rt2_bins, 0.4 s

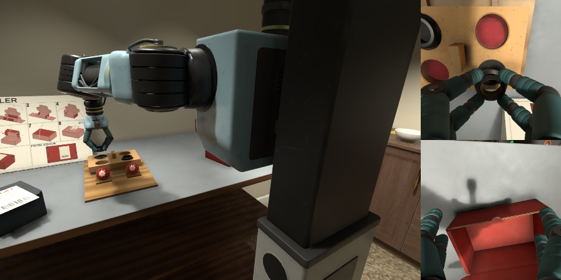R 381 -253 155, 0 0 -100, -5 100 0, 112, tips 19 -66 131, 19 66 131, -19 66 131, -19 -66 131. L 630 324 83, 4 0 -100, 1 100 0, 17, tips 19 17 130, 19 -17 130, -19 -16 130, -19 16 130. Base. Camera -303 352 385, 82 -48 -30, -49 -87 2

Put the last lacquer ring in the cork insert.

0 128 128 128 128 128 128 0 128 128 128 128 128 128 128 128 128 128 128 128 127 128 108 130 128 130 251 128 128 128 128 128 128 128 128 127 128 128 128 128 128 128
